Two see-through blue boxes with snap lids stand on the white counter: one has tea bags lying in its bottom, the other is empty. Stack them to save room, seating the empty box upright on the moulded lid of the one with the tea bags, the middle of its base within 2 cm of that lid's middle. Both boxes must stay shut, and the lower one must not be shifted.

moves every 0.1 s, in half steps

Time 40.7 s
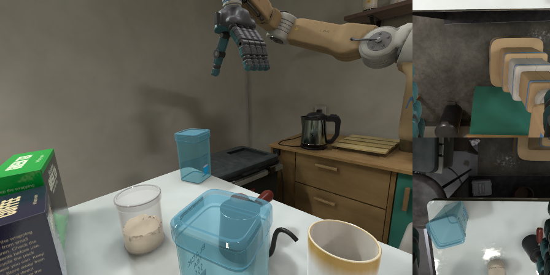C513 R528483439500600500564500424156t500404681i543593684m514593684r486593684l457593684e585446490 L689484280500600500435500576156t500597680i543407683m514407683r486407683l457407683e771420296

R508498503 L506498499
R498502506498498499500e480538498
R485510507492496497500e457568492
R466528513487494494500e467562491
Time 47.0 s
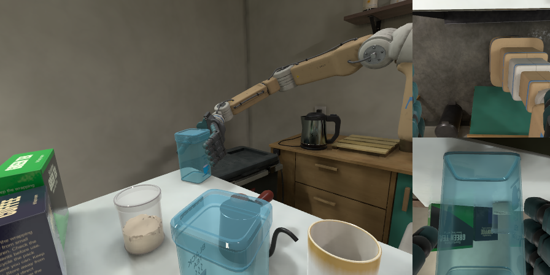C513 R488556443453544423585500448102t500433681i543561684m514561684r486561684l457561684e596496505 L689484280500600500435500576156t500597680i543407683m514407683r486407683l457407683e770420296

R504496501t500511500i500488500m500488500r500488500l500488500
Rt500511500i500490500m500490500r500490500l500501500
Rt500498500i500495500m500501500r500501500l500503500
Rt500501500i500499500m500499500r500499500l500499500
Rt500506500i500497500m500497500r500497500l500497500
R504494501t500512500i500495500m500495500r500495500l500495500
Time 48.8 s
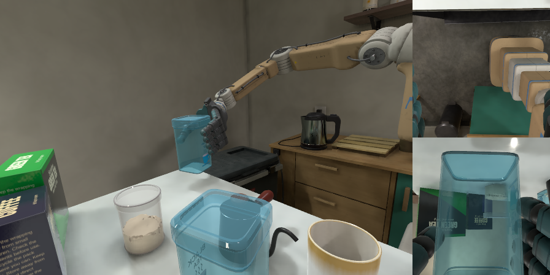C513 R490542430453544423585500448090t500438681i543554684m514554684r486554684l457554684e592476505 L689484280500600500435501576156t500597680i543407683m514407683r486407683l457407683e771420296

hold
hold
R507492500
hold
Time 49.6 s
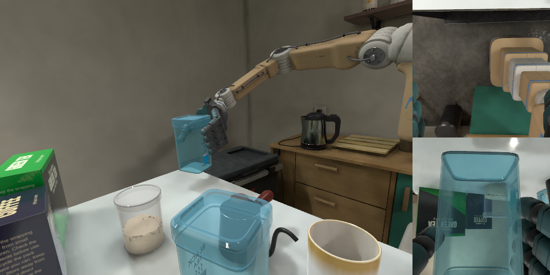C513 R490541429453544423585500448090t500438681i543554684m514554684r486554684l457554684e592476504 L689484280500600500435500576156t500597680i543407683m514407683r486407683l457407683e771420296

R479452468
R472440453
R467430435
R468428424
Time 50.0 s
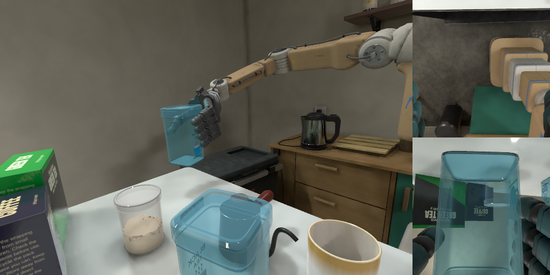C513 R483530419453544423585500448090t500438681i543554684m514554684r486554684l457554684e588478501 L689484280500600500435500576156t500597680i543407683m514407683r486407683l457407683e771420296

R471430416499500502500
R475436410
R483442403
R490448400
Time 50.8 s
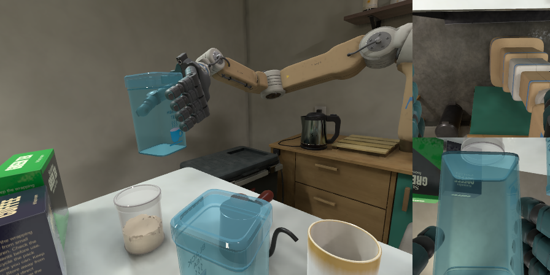C513 R476509377453544424585500448090t500438681i543554684m514554684r486554684l457554684e570503476 L689484280500600499435501576156t500597680i543407683m514407683r486407683l457407683e771420296

R521474393499500502500
R527476392
R533480394
R536484396499500502500
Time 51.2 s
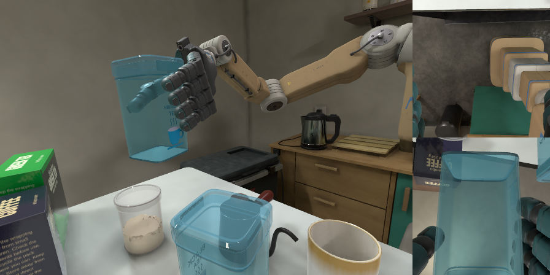C513 R480505354453544424585500448090t500438681i543554684m514554684r486554684l457554684e564513456 L689484280500600499435501576156t500597680i543407683m514407683r486407683l457407683e771420296

R543488396
R550490401
R558492404
R561494409
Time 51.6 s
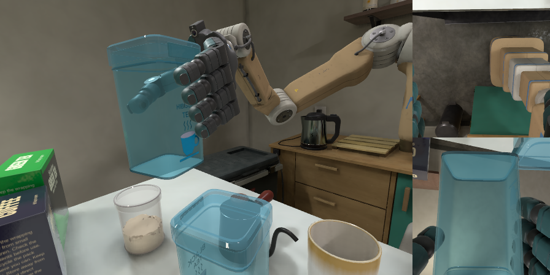C513 R489504332453544424585500448090t500438681i543554684m514554684r486554684l457554684e565521436 L689484280500600499435501576156t500597680i543407683m514407683r486407683l457407683e771420296

R567498418
R568500431
R561500448
R550500464
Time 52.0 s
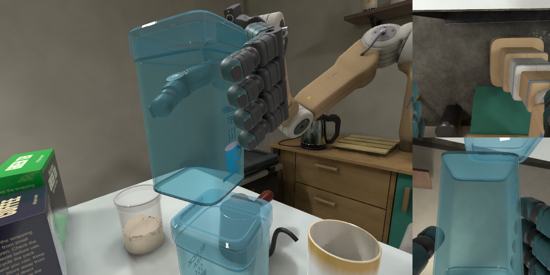C513 R503505316452544424585501447090t500438681i543554684m514554684r486554684l457554684e570529420 L689484279500600500435501576156t500597680i543407683m514407683r486407683l457407683e771420296

R534502480498498499500
R521500491
hold
R503498502
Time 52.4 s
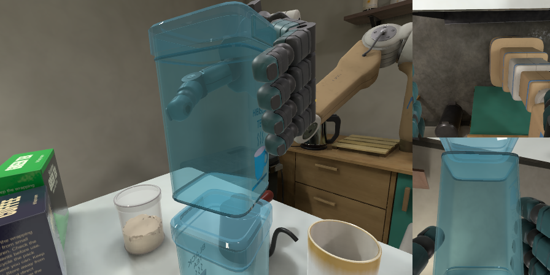C513 R508505312453543423585500448090t500438681i543554684m514554684r486554684l457554684e572531416 L689484280500600500435500576156t500597680i543407683m514407683r486407683l457407683e771420296

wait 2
R500496503
hold
R499496504
R497498505
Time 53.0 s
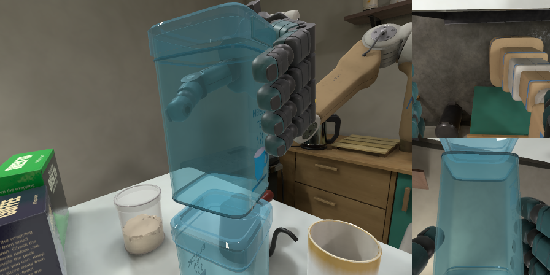C513 R508505312453543423586500448090t500438681i543554684m514554684r486554684l457554684e572531416 L689484280500600500435500576156t500597680i543407683m514407683r486407683l457407683e771420296

R497498505
hold
hold
R502504504
R504510505500502500500
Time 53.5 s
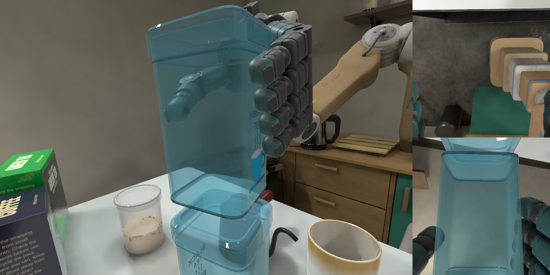C513 R507506312453544423586500448090t500438681i543554684m514554684r486554684l457554684e572531416 L689484280500600500435500576156t500597680i543407683m514407683r486407683l457407683e771420296

R504518505
R502518504
R499518504
R499514504
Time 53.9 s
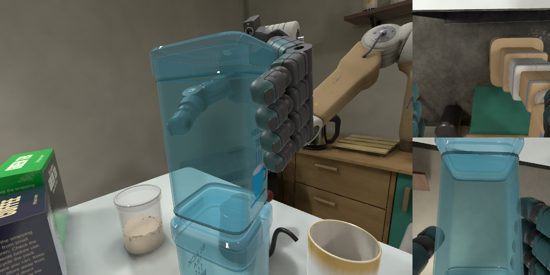C513 R507511312453544423585500447090t500438681i543554684m514554684r486554684l457554684e574534417 L689484280500600500435500576156t500597680i543407683m514407683r486407683l457407683e771420296

R500508503
R502502504
hold
R500498503
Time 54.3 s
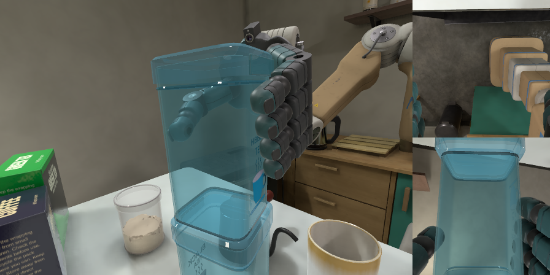C513 R507512313453544423585500447090t500438681i543554684m514554684r486554684l457554684e575535417 L689484280500600500435500576156t500597680i543407683m514407683r486407683l457407683e771420296

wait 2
Rt500509500i500496500
R502496504t500503500i500499500m500499500r500499500l500499500
Rt500499500i500501500m500501500r500501500l500501500
Rt500499500i500502500m500502500r500502500l500502500
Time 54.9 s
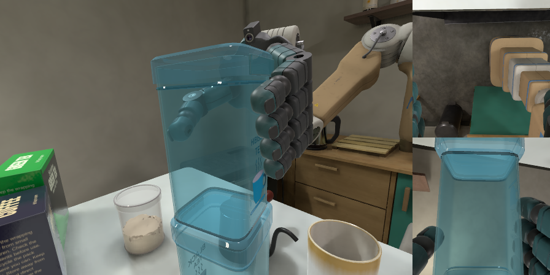C513 R507512313453544424585500447091t500437680i543554684m514554684r486554684l457554684e575535417 L689484280500600500435500576156t500597680i543407683m514407683r486407683l457407683e771420296

Rt500498500i500502500m500502500r500502500l500502500
Rt500498500i500503500m500503500r500503500l500503500
Rt500494500i500507500m500507500r500507500l500507500
Rt500489500i500513500m500513500r500513500l500513500
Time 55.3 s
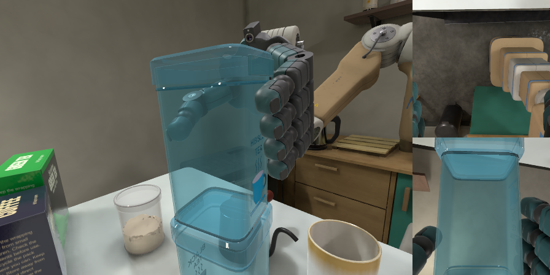C513 R508512313453544423585500447100t500434681i543560684m514560684r486560684l457560684e575535417 L689484280500600500435500576156t500597680i543407683m514407683r486407683l457407683e771420296

R504492508t500484500i500517500m500517500r500517500l500517500
R509488516t500482500i500517500m500517500r500517500l500517500
R513480526t500485501i500514500m500514500r500514500l500514500
R518474534t500481499i500518499m500518499r500518499l500518499
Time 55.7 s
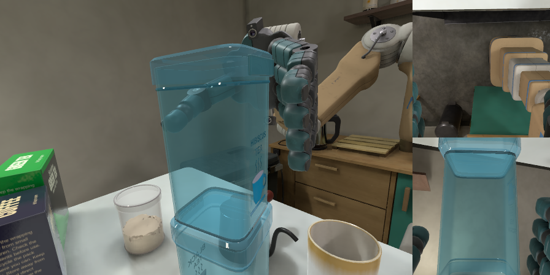C513 R510509316453544423585500447139t500415681i543580684m514580684r486580684l457580684e574535420 L689484279500600500435500576156t500597680i543407683m514407683r486407683l457407683e771420296

R523466543t500489500
R529458552t500493499
R535452559
R538448564
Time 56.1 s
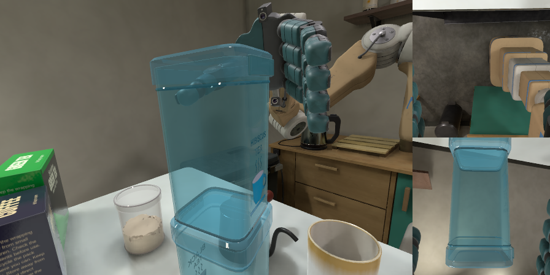C513 R516501327452543424585500447156t500406680i543591683m514591683r486591683l457591683e571531430 L689484280500600500435500576156t500597680i543407683m514407683r486407683l457407683e771420296

R539446566
R539446566
R535450561
R531456553
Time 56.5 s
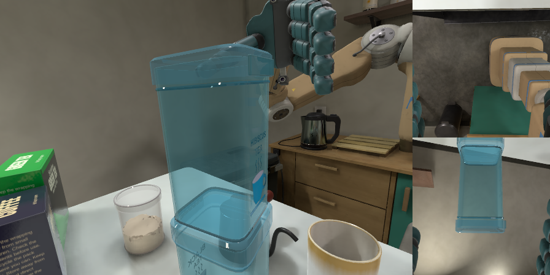C513 R524490340452543424585500447156t500406680i543591683m514591683r486591683l457591683e565519449 L689484280500600500435500576156t500597680i543407683m514407683r486407683l457407683e771420296

R521468539
R514478525500498500500
R508488513
R504494505
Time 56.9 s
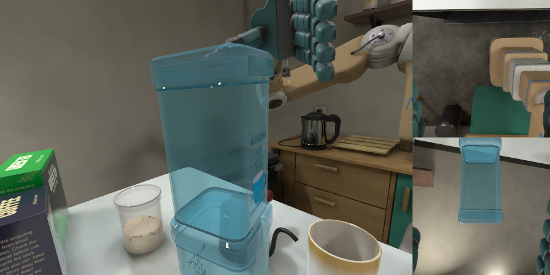C513 R527487345453543423585500447156t500406680i543591683m514591683r486591683l457591683e564510459 L689484280500600500435500576156t500597680i543407683m514407683r486407683l457407683e771419296

hold
hold
hold
hold
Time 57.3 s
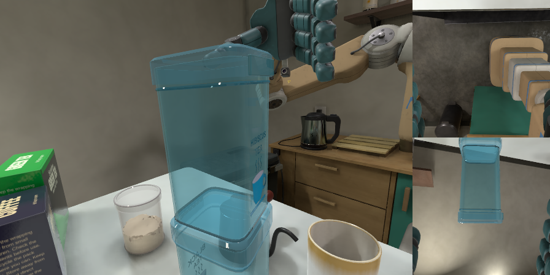C513 R527487344453543423585500447156t500406680i543591683m514591683r486591683l457591683e564510459 L689484280500600500435500576156t500597680i543407683m514407683r486407683l457407683e771420296

R503496502
hold
hold
hold
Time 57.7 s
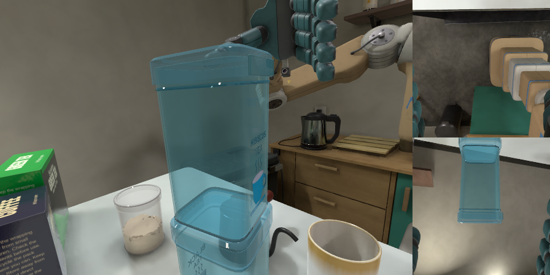C513 R527487344453543423585500448156t500406680i543591683m514591683r486591683l457591683e564510459 L689484280500600500435500576156t500597680i543407683m514407683r486407683l457407683e771420296

hold
hold
R503498502
done
